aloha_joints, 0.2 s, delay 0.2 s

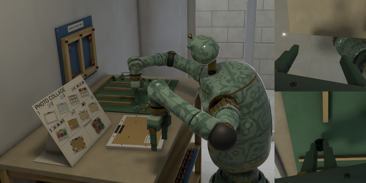R joints 120 56 -92 107 -121 118 14, 526 -280 55, 0 0 -100, -5 -100 0, 13. L joints 154 79 -108 124 -119 137 -29, 401 362 131, 1 0 -100, -42 -91 0, 86. Torso joints 161. Base. Camera 384 1579 791, 7 -94 -35, -100 -5 -6
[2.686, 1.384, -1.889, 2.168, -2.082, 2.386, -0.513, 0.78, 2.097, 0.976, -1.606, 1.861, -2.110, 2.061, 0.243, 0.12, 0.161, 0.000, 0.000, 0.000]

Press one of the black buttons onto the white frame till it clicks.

[2.686, 1.383, -1.889, 2.169, -2.082, 2.386, -0.512, 0.78, 2.113, 0.703, -1.546, 1.850, -2.059, 2.080, 0.269, 0.00, 0.161, 0.000, 0.000, 0.000]
